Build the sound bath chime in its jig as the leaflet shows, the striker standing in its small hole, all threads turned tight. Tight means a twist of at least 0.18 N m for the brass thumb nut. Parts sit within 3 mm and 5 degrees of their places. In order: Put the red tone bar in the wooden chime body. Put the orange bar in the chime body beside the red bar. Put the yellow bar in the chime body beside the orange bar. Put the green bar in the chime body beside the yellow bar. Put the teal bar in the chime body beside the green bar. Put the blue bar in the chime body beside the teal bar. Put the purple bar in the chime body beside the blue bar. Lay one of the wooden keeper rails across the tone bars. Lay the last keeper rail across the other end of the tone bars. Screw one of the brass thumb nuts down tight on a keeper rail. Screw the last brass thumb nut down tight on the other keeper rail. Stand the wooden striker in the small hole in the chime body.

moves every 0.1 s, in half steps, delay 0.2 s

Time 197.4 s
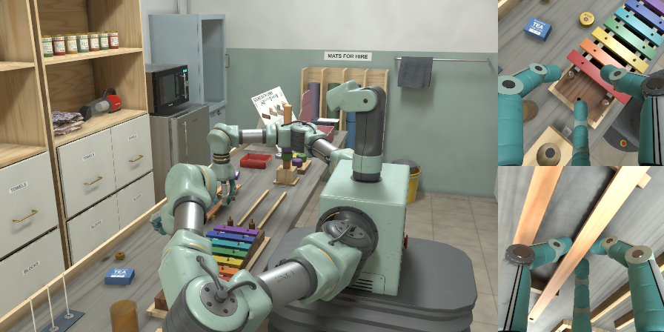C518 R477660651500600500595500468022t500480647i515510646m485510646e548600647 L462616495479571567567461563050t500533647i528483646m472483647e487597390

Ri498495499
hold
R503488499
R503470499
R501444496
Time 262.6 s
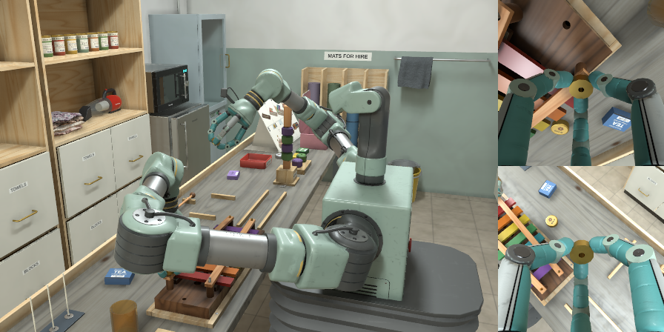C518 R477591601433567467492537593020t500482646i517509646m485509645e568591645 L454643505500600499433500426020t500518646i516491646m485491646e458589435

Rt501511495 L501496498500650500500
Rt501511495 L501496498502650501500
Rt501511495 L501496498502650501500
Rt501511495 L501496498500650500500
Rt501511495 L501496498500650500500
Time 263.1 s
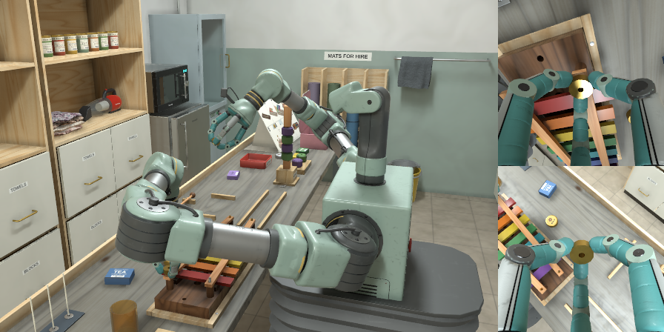C518 R477591601433567467492537593020t500482646i517509646m485509645e568592645 L454643505500600499402500520020t500518646i516490646m485491646e460584435

Rt501511495 L501496498500652500500
Rt501511495 L501496498500652500500
Rt501511495 L501496498500652500500i487511492
Rt501511495 L500496500500650500500
Rt501511495 L500496500500650500500
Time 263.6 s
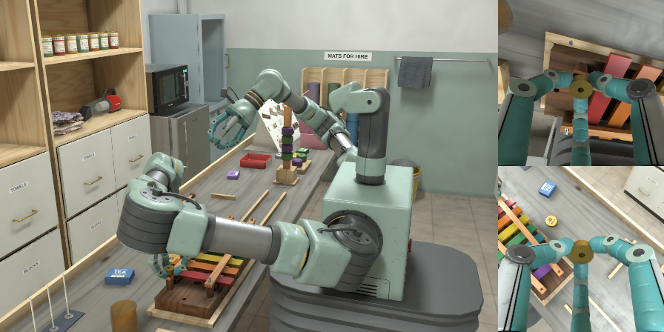C518 R477591601433567467492537593020t500482646i517509646m485509645e568592645 L454643505500600500467500595020t500518646i516490646m485491646e461580435

Rt501511495 L500496500500650500500
Rt501511495 L500496500502650501500
Rt501511495 L501496498500650500500
Rt501511495 L501496498500650500500
Rt501511495 L502496501500650500500
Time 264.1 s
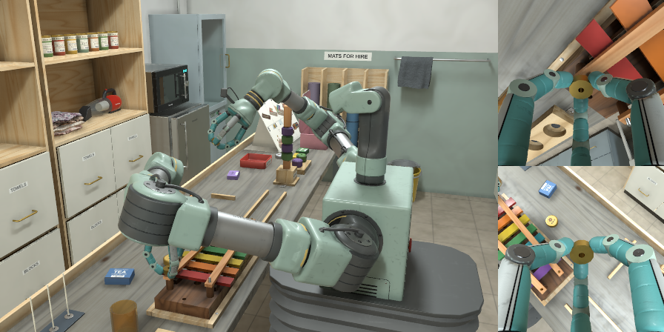C518 R477591601433567467492537593020t500482646i517509646m485509645e568592645 L454643505500600499565501576020t500518646i516490646m485491646e462577435

Rt501511495 L503496499500650500500
Rt501511495 L503496499500650500500
Rt501511495 L503494499500652500500
Rt501511495 L503496499500640500500i488511493m516511491
Rt501511495 L503496499500600500500
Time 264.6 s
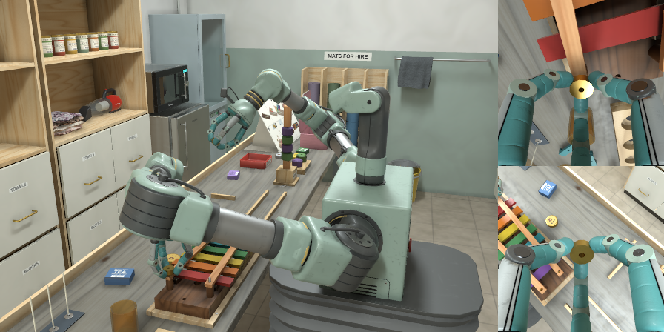C518 R477591601433567467492537593020t500482646i517509646m485509645e568592645 L453643505500600499599500484020t500518646i516491646m485491646e463575435

Rt501511495 L503496499500556500500
Rt501511495
Rt501511495
Rt501511495
Rt501511495 Li488510493m514510491
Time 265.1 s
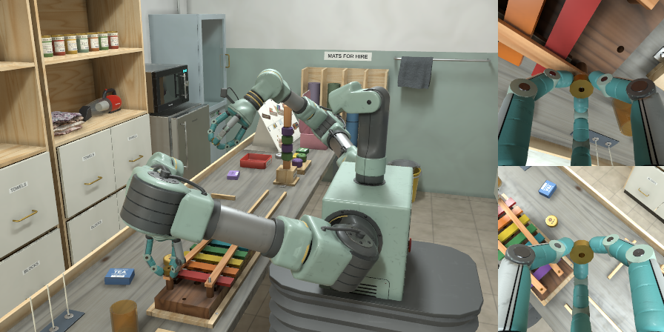C518 R477591601433567467492537593020t500482646i517509646m485509645e568592645 L453643505500600499569500428020t500518646i516491646m485491646e463573436

Rt501511495 Lt500494497i494505497m507505496
Rt501511495 Lt500501500i501500500m500500501
Rt501511495 Lt500502500i501499500m499499500
Rt501511495 Lt500502500i503499500m498499500
Rt501511495 Lt500503500i503499500m498499499
Rt501511495 Lm498499499
Rt501511495 Li500499500
Rt501511495 Lm498499500
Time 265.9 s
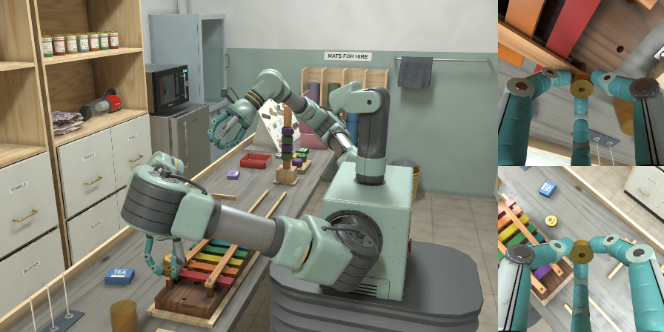C518 R477591601433567467492537593020t500482646i517509646m485509645e568591645 L454643505500600499568500427027t500522647i519490646m482490647e463573436

Rt501511495 L501498498500470500500i500499500
Rt501511495 L501498498502426501500
Rt501511495 L501498498502384501500
Rt501511495 L501498496502362501500i501500500
Rt501511495 L501498496500354500500
Rt501511495 L501498496500350500500
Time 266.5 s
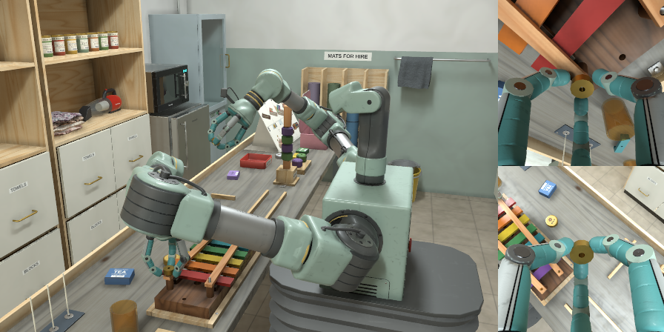C518 R477591601433567467492537593020t500482646i517509646m485509645e568592645 L453643505499600500587500451030t500523647i520488646m480489646e463574436

Rt501511495 L501496498500350500500
Rt501511495 L503498499502350501500
Rt501511495 L503498497502350501500
Rt501511495 L501498496502350501500
Rt501511495 L501498496500350500500
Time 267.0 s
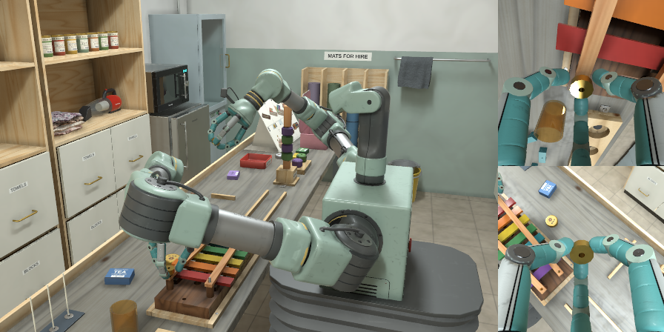C518 R477591601433567467492537593020t500482646i517509646m485509645e568592645 L453643505500600499592500539030t500523647i520489646m480489646e462576435

Rt501511495 L501498498500350500500e497510503
Rt501511495 L503498499500350500500
Rt501511495 L503498499500350500500
Rt501511495 L503496499500350500500
Rt501511495 L501498496502350501500
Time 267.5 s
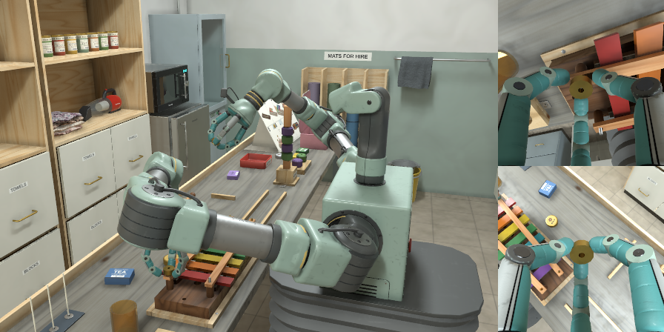C518 R477591601433567467492537593020t500482646i517509646m485509645e568592645 L453643505500600500514500599030t500523647i520489646m480489646e461579435

Rt501511495 L501498498502350501500
Rt501511495 L501498496500350500500
Rt501511495 L503498499500350500500
Rt501511495 L501498496500350500500
Rt501511495 L503498499500350500500
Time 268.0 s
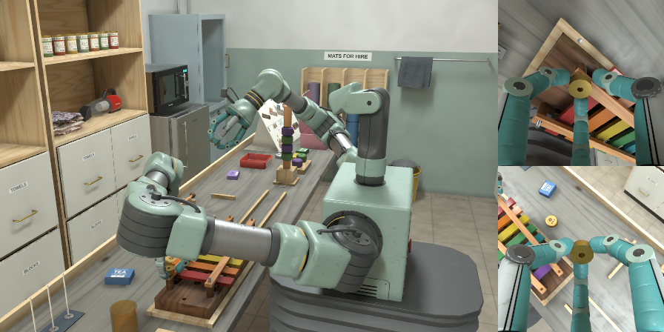C518 R477591601433567467492537593020t500482646i517509646m485509645e568592645 L453643505500600500422500562030t500523647i520489646m480489646e460583435

Rt501511495 L501498498500350500500
Rt501511495 L501498498500350500500
Rt501511495 L501498498500350500500
Rt501511495 L503498497500350500500
Rt501511495 L503498497500350500500
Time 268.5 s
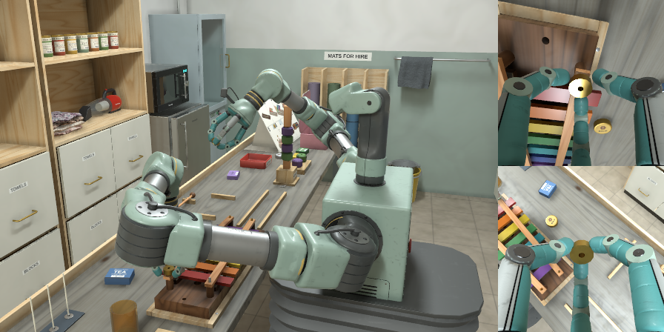C518 R477591601433567467492537593020t500482646i517509646m485509645e568592645 L453643505500600500411500455030t500523647i520489646m480489646e459587435

Rt501511495 L501498496500350500500
Rt501511495 L501498496500350500500
Rt501511495 L501498498500378500500
Rt501511495 L501498498500424500500
Rt501511495 L503498499500466500500
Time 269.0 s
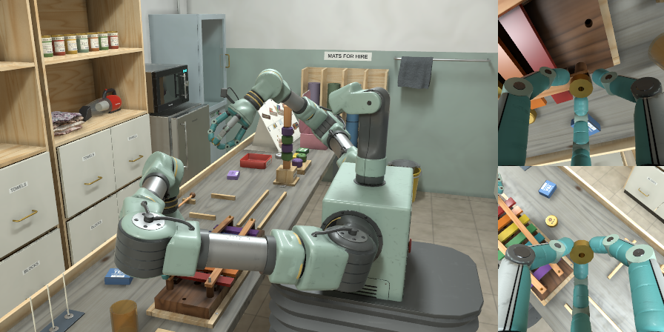C518 R477591601433567467492537593020t500482646i517509646m485509645e568592645 L454643505500600500493500400030t500523647i520489646m480489646e458592435

Rt501511495 Lt500499500m501500500
Rt501511495 Lt500495500i496502500m504502500
Rt501511495
Rt501511495 Lt500495500m504502500
Rt501511495 Lt500500499i496502500m500501500
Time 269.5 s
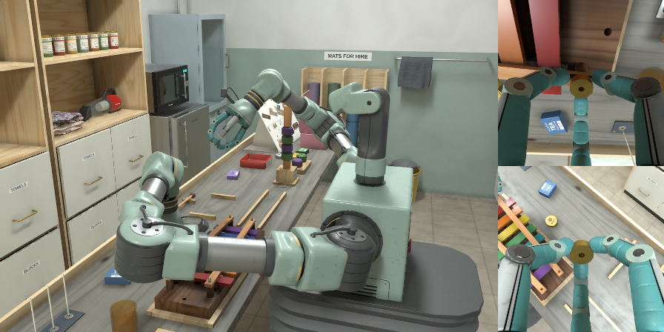C518 R477591601433567467492537593020t500482646i517509646m485509645e568592645 L454643505500600499526499403028t500522647i520489646m481489647e457594436

Rt501511495 Lt500495498i496502498m505503498
Rt501511495 Lt500490496i490506495m511507494
Rt501511495 Lt500489495i490506494m512507493
Rt501511495 Lt500490496m511506494
Rt501511495 L501496498502528501500
Rt501511495 L501496498502572501500
Rt501511495 L501496498500614500500
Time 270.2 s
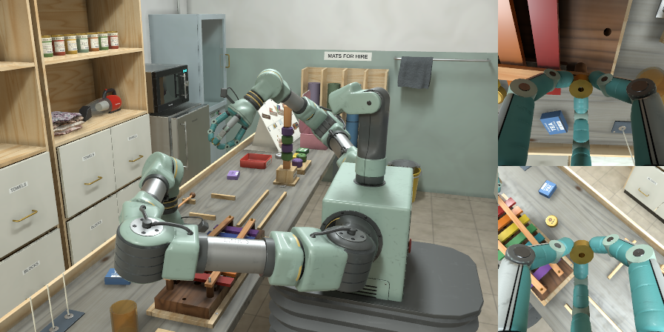C518 R477591601433567467492537593020t500482646i517509646m485509645e568592645 L453643505500600499526499403021t500519646i516491646m484491646e457594436

Rt501511495 L503496499500638500500
Rt501511495 L503496499500646500500
Rt501511495 L503496499500650500500
Rt501511495 L501496498500650500500t500490496i490507495m512506495
Rt501511495 L501496498500650500500t500489495i488508494m513506494
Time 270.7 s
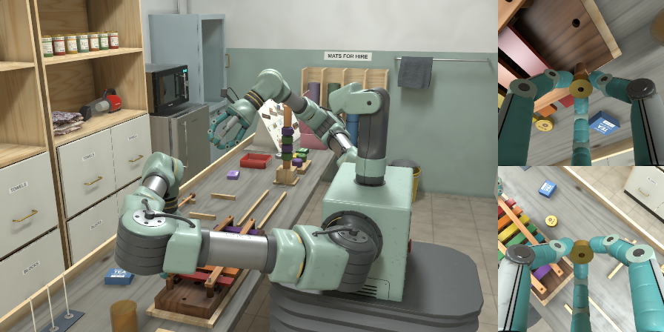C518 R477591601433567467492537593020t500482646i517509646m485509645e568592645 L453643505500600499449500414021t500518646i516491646m484491646e458590435

Rt501511495 L503496499500650500500t500488494i487509492m515508492
Rt501511495 L503496499500650500500t500490495i488508493m513507493
Rt501511495 L503496499500650500500t500489495i486509492m514508492
Rt501511495i483490490 L501496498500650500500t500488495m515508492
Rt501511495 L501496498500652500500t500490495i488508493m513507493
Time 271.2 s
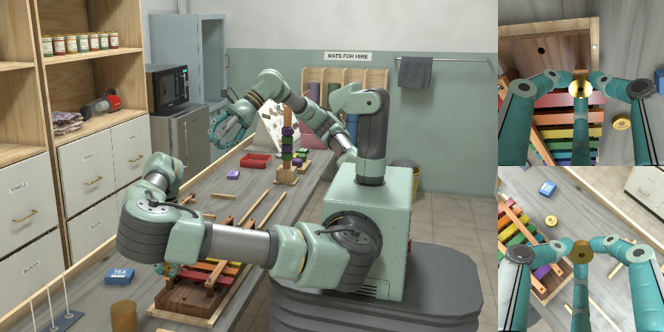C518 R477591601433567467492537593020t500482646i517509646m485509645e568592645 L453643505500600499401500489020t500518646i516491646m484491646e460585435

Rt501511495i484490491m511494495 L501496498500652500500t500489494i486509492m515508492
Rt501511495i485491491 L501496498500650500500t500490495i488509493m513507493
Rt501511495i484490491 L501496498500650500500t500489495i487510492m515508492
Rt501511495i484490490m512494494 L501496498500650500500t500488495i486510492m516508492
Rt501511495 L501496498500650500500
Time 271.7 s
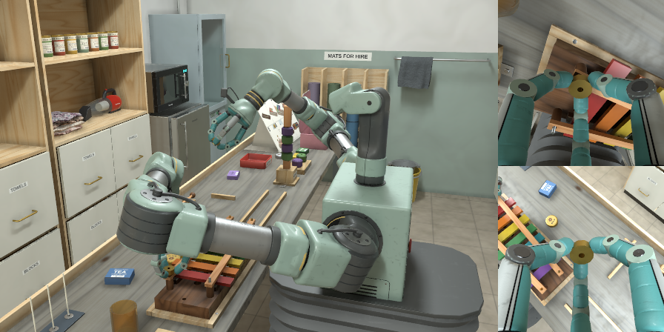C518 R477591601433567467492537593020t500482646i516510645m484509646e568592645 L454643505500600499449500586020t500518646i516490646m484491646e461581435

Rt501511495i484490491 L501496498500650500500
Rt501511495i486490492 L501496498500650500500
Rt501511495 L501496498500650500500
Rt501511495 L501496498500650500500
Rt501511495i485490491 L501496498500650500500
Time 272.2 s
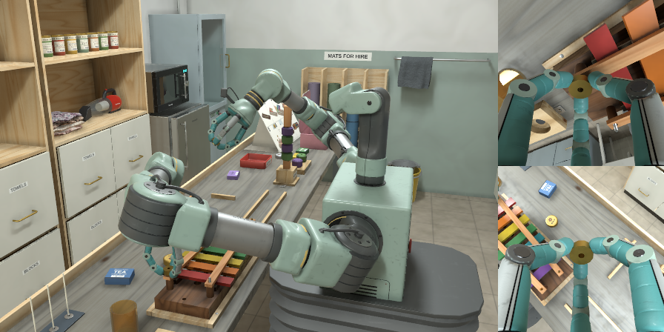C518 R477591601433567467492537593020t500482646i516510645m484508646e568592645 L454643505500600499538501592020t500518646i515490646m484491646e462578435

L501496498500650500500
L501496498500652500500
L501496498500652500500
L500496500500650500500
L500496500500650500500
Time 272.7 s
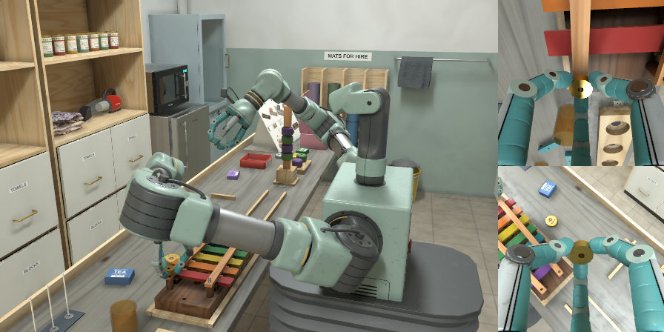C518 R477591601433567467492537593020t500482646i516510645m484508646e568592645 L454643505500600499600500504020t500518646i515491646m484491646e463575435

L500496500500622500500
L500496500500578500500
hold
hold
Rt501511495i486490492m513495494 Lm516506491
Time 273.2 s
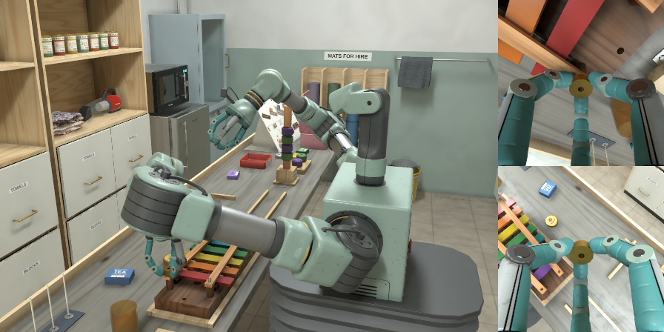C518 R477591601433567467492537593020t500482646i516510645m484508646e568592645 L453643505500600500570500429020t500518646i516491646m484491646e463574436

hold
Lt500491496i490507495m512505494
Lt500497499i497502499m503502499
Lt500501500i501499500m499500500
L503496499t500502500i502499500m498499500
Lt500503500i503498500m497498500
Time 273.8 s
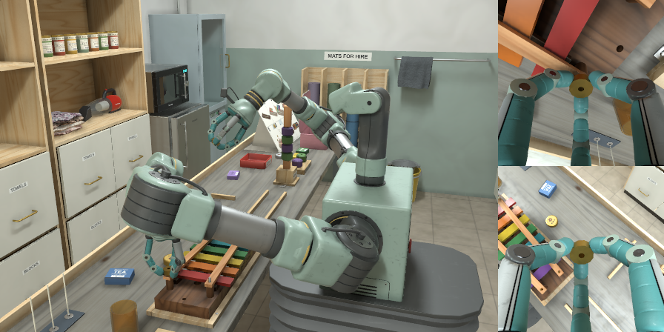C518 R477591601433567467492537593020t500482646i516509645m485509646e568592645 L453643505500600499568500427021t500519647i516491646m484491646e463573436

hold
Li501499500
hold
L501498496500490500500i500499500
L501498496500452500500i501499500m499499500
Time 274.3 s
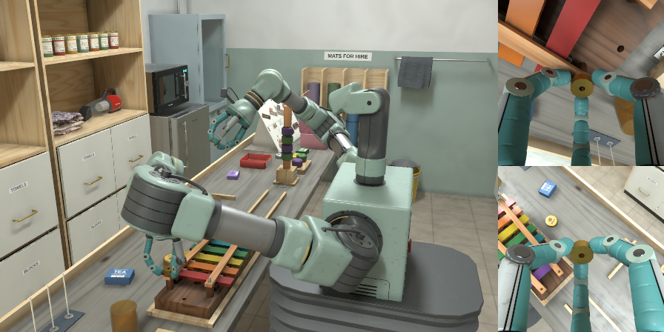C518 R477591601433567467492537593020t500482646i516509645m485509646e568592645 L453643505500600500568500427029t500523647i519489646m480489646e463573436

L501498498500408500500
L503498499502374501500
L503498499502360501500
L503498497502356501500
L501498496500356500500
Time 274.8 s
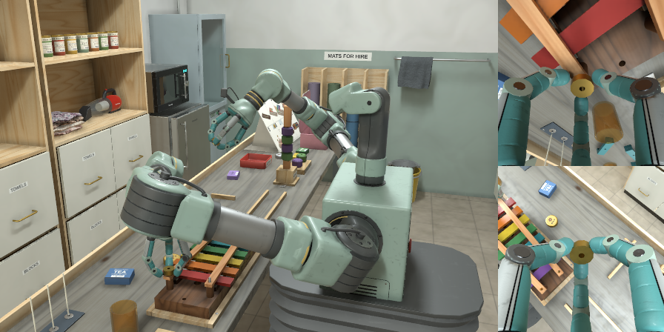C518 R477591601433567467492537593020t500482646i516509645m485509646e568592645 L453643505500600500594500467030t500523647i520488646m480488647e463574436

L501498496500356500500
L501498498500356500500
L501498498502356501500
L501498498502356501500e496510501
L501498496502356501500
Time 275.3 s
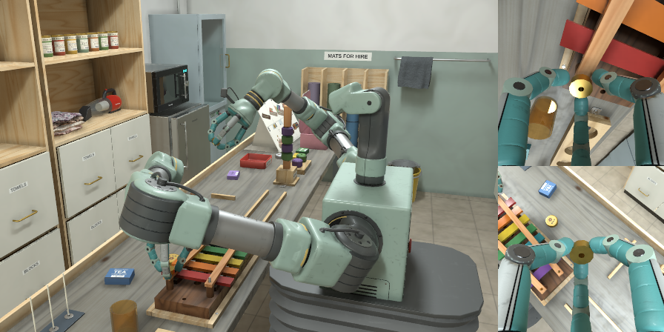C518 R477591601433567467492537593020t500482646i516509645m485509646e568592645 L454643505500600499579501561030t500523647i520488646m479488647e462577435

L503498497500354500500
L503498497500354500500
L503498499500354500500
L501498498500356500500
L501498498500356500500
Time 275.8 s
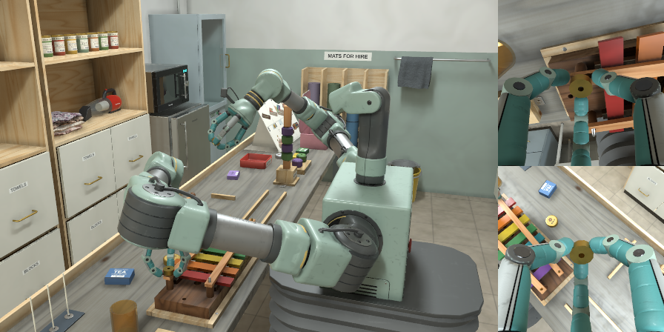C518 R477591601433567467492537593020t500482646i516509645m485509646e568592645 L454643505500600500492500600030t500523647i520488646m479488647e461579435

L501496498502356501500
L503498497500356500500
L503498497502356501500
L501498496500354500500
L501498498500354500500
